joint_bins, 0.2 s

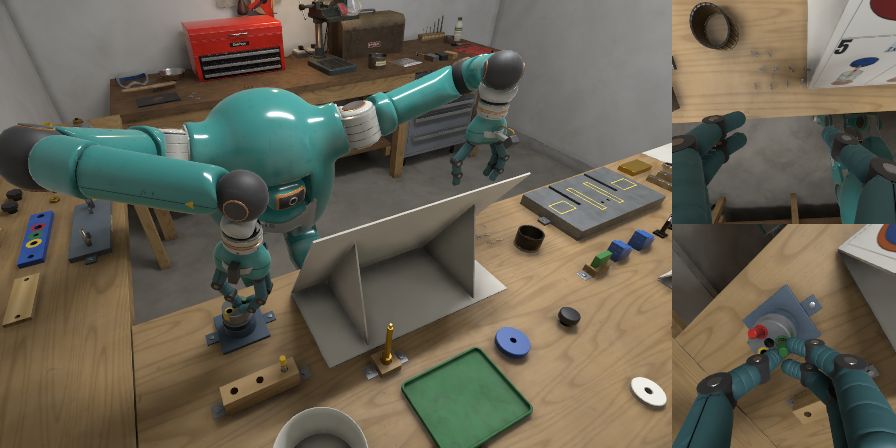R joints 142 61 -98 103 117 -90 4, 470 -138 91, -9 -15 -98, 45 87 -17, 0, tips 0 -10 145, 12 10 147, -12 4 145. L joints 126 122 -72 120 -63 106 -60, 338 425 159, -1 -1 -100, 0 -100 1, 74, tips 0 46 145, 12 -45 146, -12 -45 146. Torso joints 359. Base. Camera 930 -119 603, -74 25 -62, 33 94 -1

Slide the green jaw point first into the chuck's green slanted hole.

130 128 123 129 128 131 128 0 128 128 128 128 128 128 128 128 128 128 128 128 128 128 128 128 150 128 128 128 128 128 128 128 128 128 128 128 128 128
